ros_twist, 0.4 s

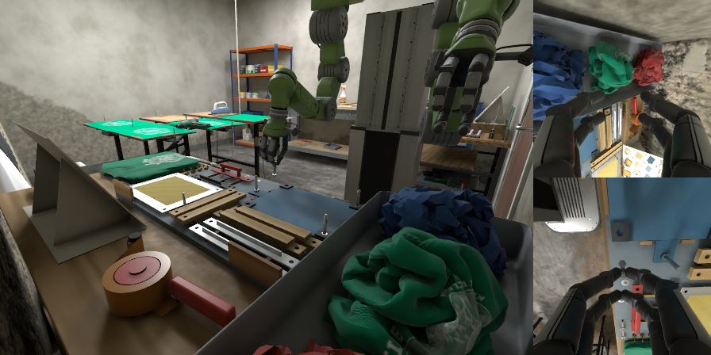R 384 -213 110, 1 -15 -99, 100 1 1, 3, tips 18 -7 147, 18 11 147, -18 4 146, -18 -8 146. L 520 289 305, 65 1 -76, 76 1 65, 49, tips 18 33 146, 18 -32 146, -18 -32 146, -18 33 146. Base. Camera 1051 349 356, -71 -62 -33, -66 75 -1

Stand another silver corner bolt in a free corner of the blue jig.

right_twist: {linear: {x: -0.003, y: 0.129, z: -0.021}, angular: {x: -0.41, y: -0.02, z: 0.00}}
right_gripper: {position: 0.000}
right_thumb: {thumb_x: 0.000, thumb_y: 0.012, thumb_z: -0.007}
right_index: {index_x: 0.000, index_y: -0.018, index_z: -0.010}
right_middle: {middle_x: 0.000, middle_y: -0.017, middle_z: -0.010}
right_ring: {ring_x: 0.000, ring_y: 0.017, ring_z: -0.010}
left_twist: {linear: {x: 0.000, y: 0.002, z: -0.001}, angular: {x: 0.00, y: 0.00, z: 0.00}}
left_gripper: {position: 0.049}
left_thumb: {thumb_x: 0.000, thumb_y: 0.000, thumb_z: 0.000}
left_index: {index_x: 0.000, index_y: 0.000, index_z: 0.000}
left_middle: {middle_x: 0.000, middle_y: 0.000, middle_z: 0.000}
left_ring: {ring_x: 0.000, ring_y: 0.000, ring_z: 0.000}
cmd_vel: {linear: {x: 0.000, y: 0.000}, angular: {z: 0.000}}
